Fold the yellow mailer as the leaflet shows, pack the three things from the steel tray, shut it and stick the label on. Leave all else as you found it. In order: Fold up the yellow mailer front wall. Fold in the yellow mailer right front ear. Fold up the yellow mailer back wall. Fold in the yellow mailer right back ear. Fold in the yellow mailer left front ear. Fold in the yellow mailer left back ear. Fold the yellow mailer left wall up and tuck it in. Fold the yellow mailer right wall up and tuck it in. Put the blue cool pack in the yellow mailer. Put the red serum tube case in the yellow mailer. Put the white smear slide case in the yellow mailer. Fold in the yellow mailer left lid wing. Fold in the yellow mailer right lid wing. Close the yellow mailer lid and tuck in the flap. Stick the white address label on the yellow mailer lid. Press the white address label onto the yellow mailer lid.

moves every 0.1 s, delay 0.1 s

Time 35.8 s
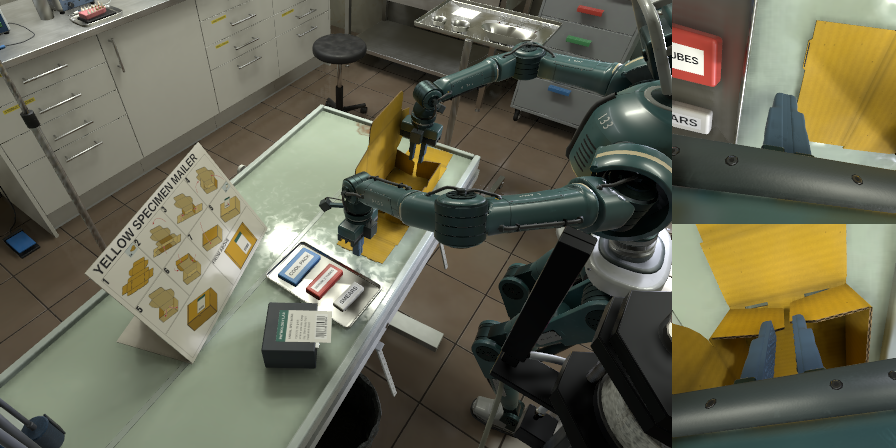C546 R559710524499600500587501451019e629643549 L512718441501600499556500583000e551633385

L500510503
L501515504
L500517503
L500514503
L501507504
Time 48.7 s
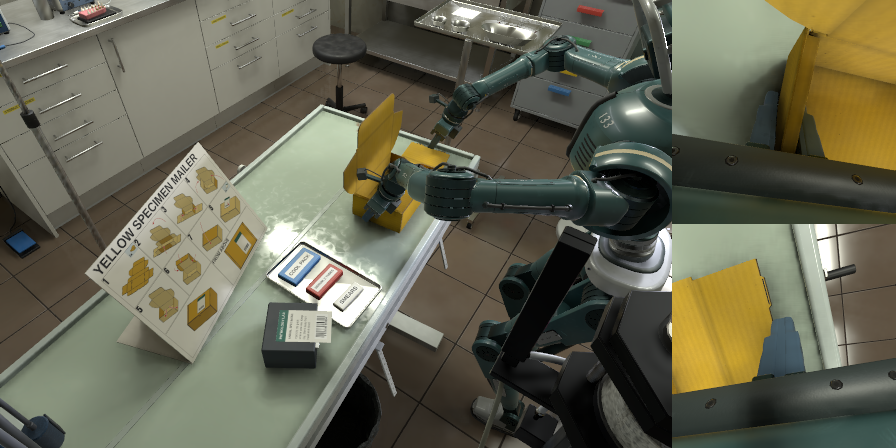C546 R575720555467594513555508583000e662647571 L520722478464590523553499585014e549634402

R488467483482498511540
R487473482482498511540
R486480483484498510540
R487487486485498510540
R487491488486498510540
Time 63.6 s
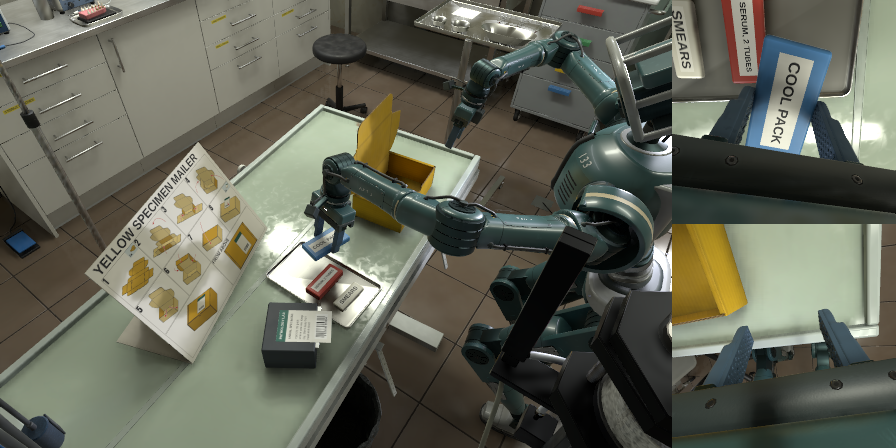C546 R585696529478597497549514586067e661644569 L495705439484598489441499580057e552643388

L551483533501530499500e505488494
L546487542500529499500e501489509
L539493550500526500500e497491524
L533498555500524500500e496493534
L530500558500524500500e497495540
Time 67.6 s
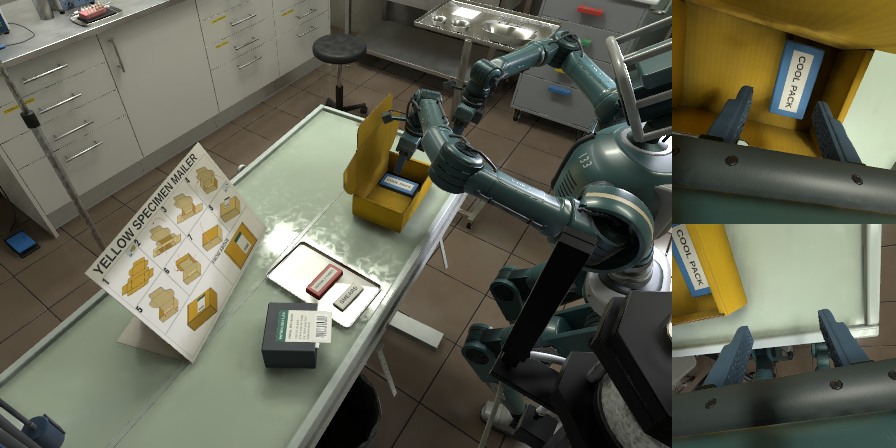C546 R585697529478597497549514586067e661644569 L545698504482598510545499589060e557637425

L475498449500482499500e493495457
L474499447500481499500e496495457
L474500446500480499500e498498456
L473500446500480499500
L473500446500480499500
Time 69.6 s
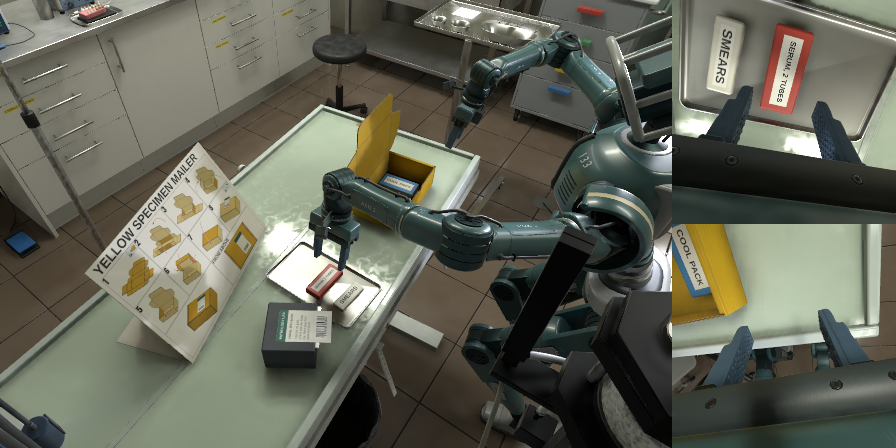C546 R585697529478597497549514586067e661644569 L494708425488598483419500558060e554644382

L492519489
L491523488500499500500
L493522491
L496520495
L499518498
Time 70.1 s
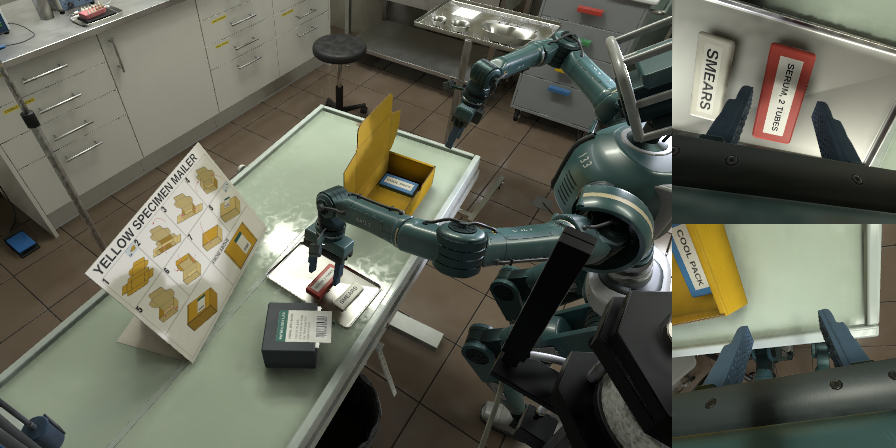C546 R585697529478597497549514586067e661644569 L490720421488598483418500558060e553649382

L500511499
L500503500
hold
L500500500500500500480
L500500500
hold
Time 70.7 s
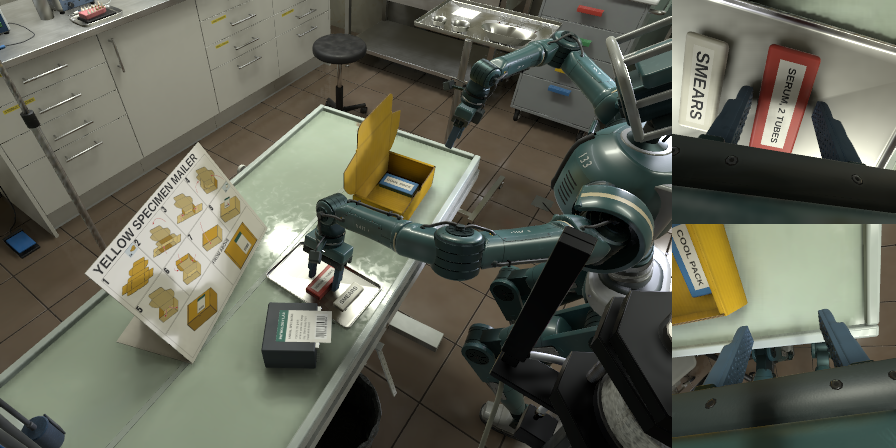C546 R585697529478597497549514586067e661644569 L490722420488598483418500558059e552651382

hold
hold
hold
L500500500500500500496
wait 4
L501485501
L503472503500502500500e504486496
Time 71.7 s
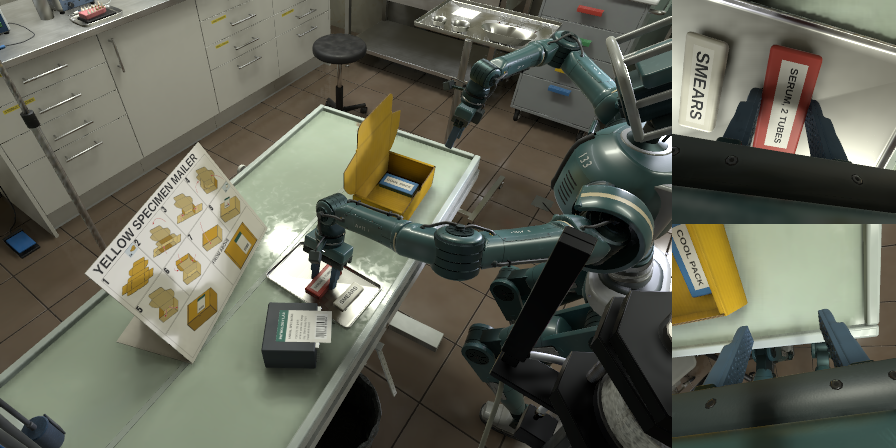C546 R585697529478597497549514586067e661644569 L491722420488598483418500558043e552651382

L511470511501509500500e504483495
L520475520501516499500
L528476529501522499500
L534476536502527499500
L536477539502529499500
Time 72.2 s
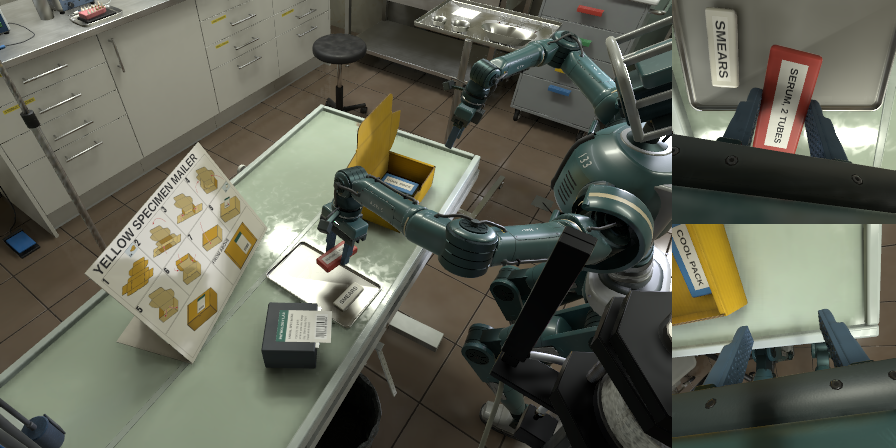C546 R585697529478597497549514586067e661644569 L503705433484598490442499582043e555642378

L535479541501530499500e502488505
L533484544501530499500e499488514
L532488548501529499500e497491520
L530493551500529500500e496492527
L528497554500530501500e495495533
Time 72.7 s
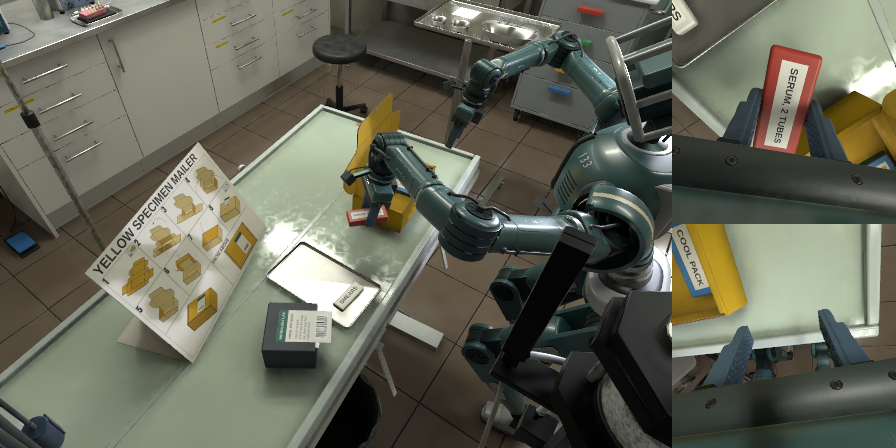C546 R585697529478597497549514586067e661644569 L520697455482598500490498599043e555638383

L526499555500529501500e496497536
L525501555500528501500e497498539
L524504555500526501500e499499542
L523507553500522501500
L517512543500513501500
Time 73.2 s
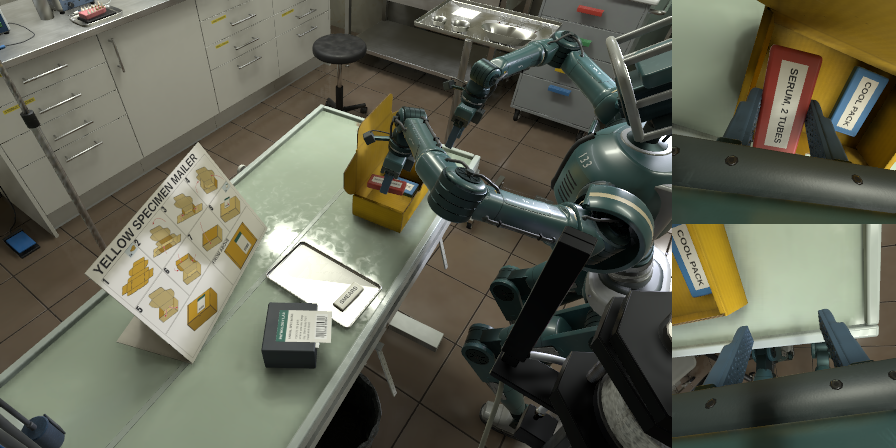C546 R585697529478597497549514586067e661644569 L535699488482598509545500589043e554636409

L510514531500505501500
L505510516
hold
hold
hold
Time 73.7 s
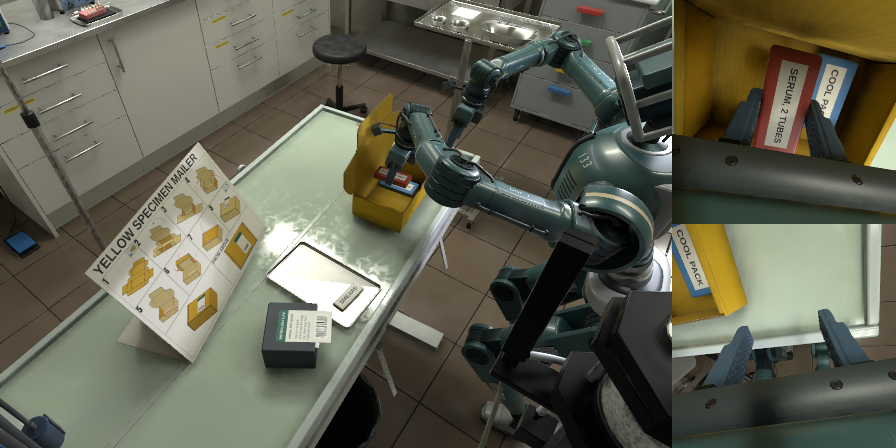C546 R585697528478597497549514586067e661644569 L538703496482598510549500587043e554639417

hold
hold
hold
L500499500
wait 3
L500518500
L499535499
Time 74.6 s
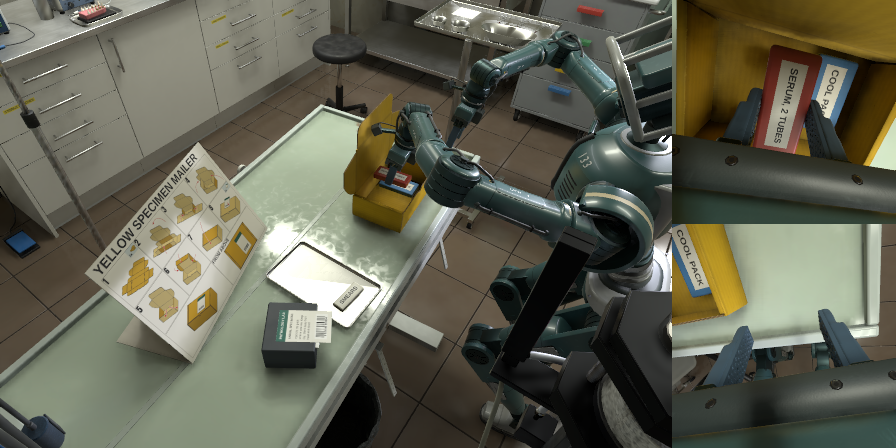C546 R585697529478597497549514586067e661644569 L538703496482598510549500587043e554639417

L499538499e497514503
L500532500
L501525500
L500518499
L500509500
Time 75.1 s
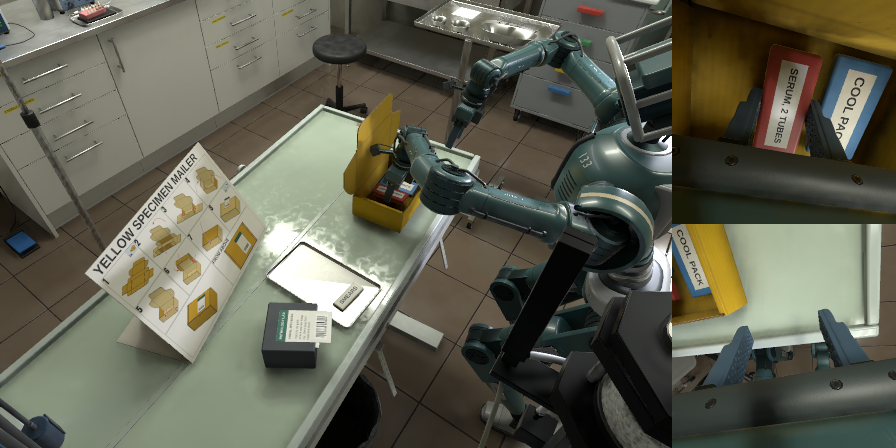C546 R585697529478597497549514586067e661644569 L538720496482598510549501587043e552646418

L500503500
hold
hold
L500499500500500500510
L500500500500500500509
hold
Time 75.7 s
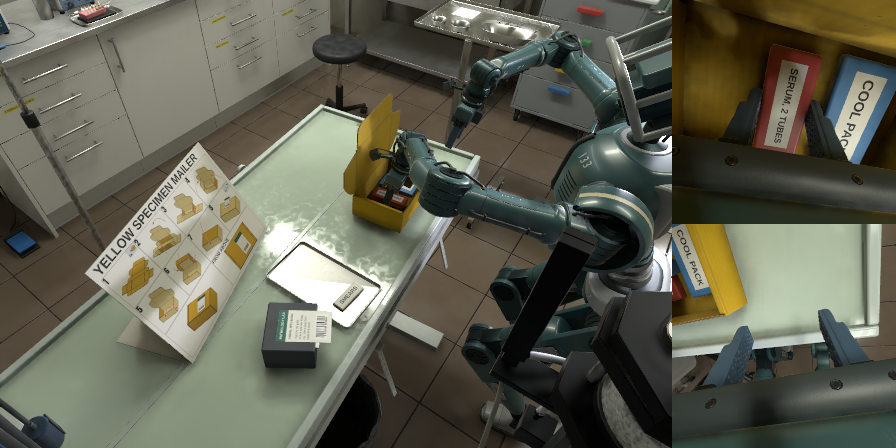C546 R585697529478597497549514586067e661644569 L538723496482598510549500587044e552648419

L500500500
L500491500
L500475500
L501461498500500500496
L502454495e504476490
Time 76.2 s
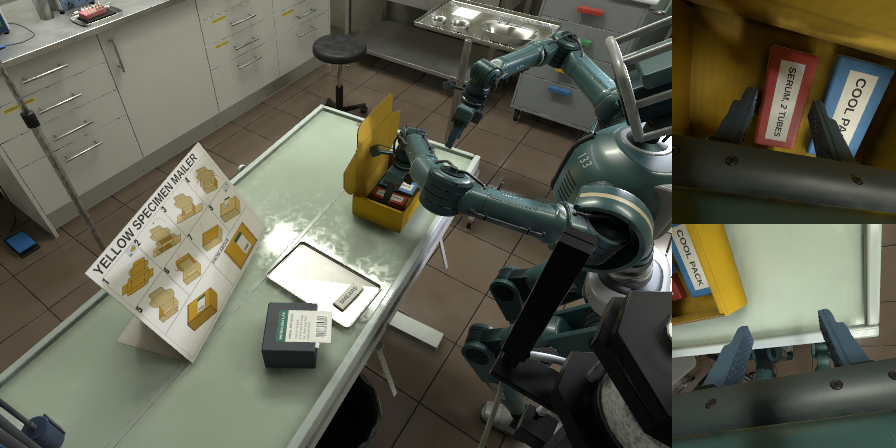C546 R585697529478597497549514586067e661644569 L538715496482598510549500587048e553643417

L500457491500499499500e504478488
L497468488500497499500e503484486
L492481479500492500500
L484490464500485499500
L478495453500479499500
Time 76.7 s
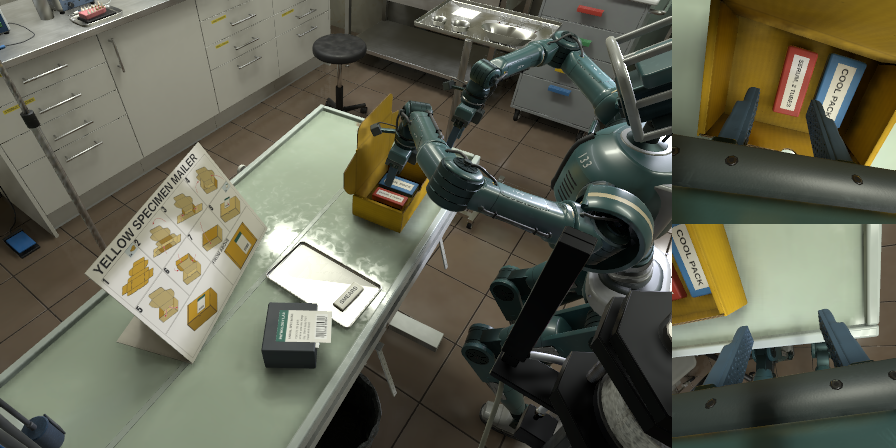C546 R585697529478597497549514586067e661644569 L537698490482598509544500590048e554636410

L476498448501475499500e501498460
L476500447500474499500
L475500447500474498500
L476503446500474499500
L477506445500473500500e506505466
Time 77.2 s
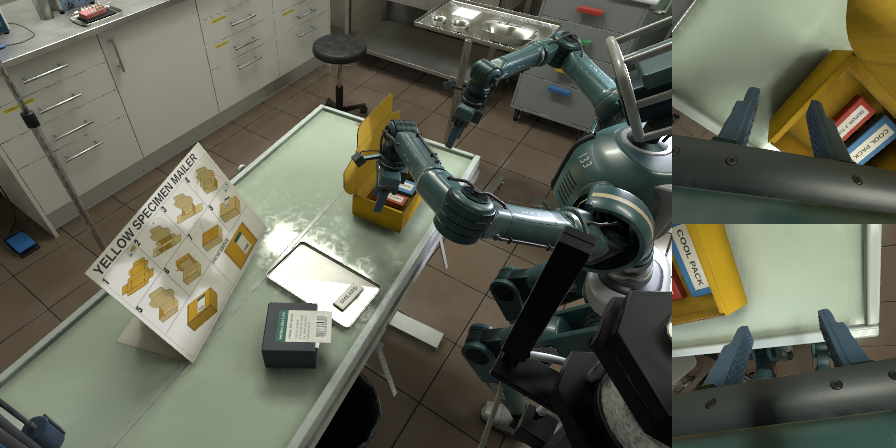C546 R585697529478597497549514586067e661644569 L522697459482598501494498600048e555637384

L480509447499472500500e507505470
L483512448499471500500e507508473
L486515449498471500500e507510475
L487517451498472501500e506510479
L489518455498473501500e505513481
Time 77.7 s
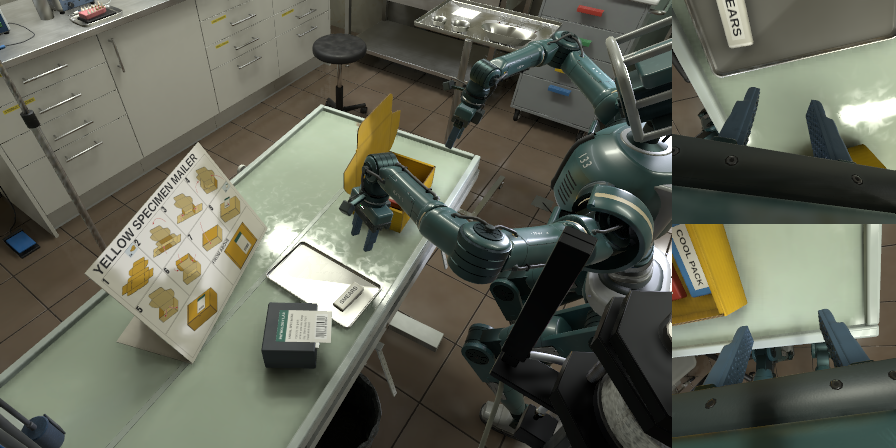C546 R585697529478597497549514586067e661644569 L513702433484598491447499585048e558641372

L491516460498476501500e504517483
L494512471498483500500
L497505487499493500500
hold
hold
